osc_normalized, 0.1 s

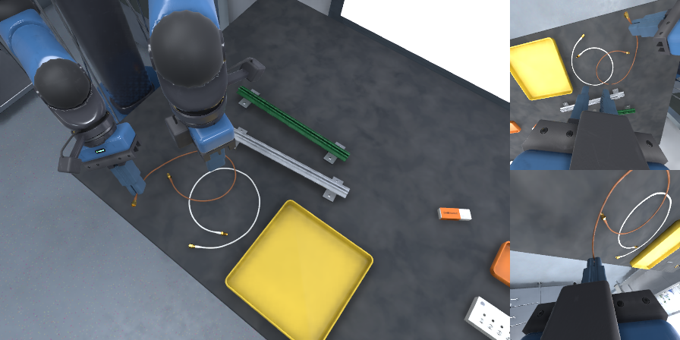R 521 -256 70, 50 -5 -87, 57 77 29, 1. L 631 -146 203, 0 0 -100, -97 25 0, 24. Camera 873 -288 705, -31 31 -90, 70 72 1

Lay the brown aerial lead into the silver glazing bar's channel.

[0.000, 0.000, 0.000, 0.000, 0.000, 0.000, 1.00, 0.001, -0.001, -0.058, 0.000, 0.000, 0.000, 0.49]
